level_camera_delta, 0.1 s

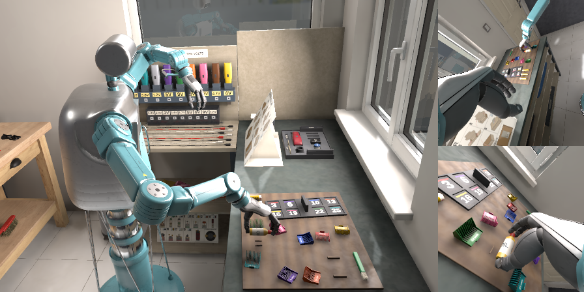R 101 808 991, 1 100 0, 100 -1 -7, 68, tips 15 6 125, 22 89 126, 3 91 125. L -131 525 1491, 0 100 0, -72 0 69, 30, tips 15 -24 125, 21 -69 125, 4 -69 125. Base. Camera 878, -2 44 90, 100 5 0

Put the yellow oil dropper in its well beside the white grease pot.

R529471486500526500485t500512500i499494500m501494500 L500500500500500500501t500501500i500501500m500500500 B500500500
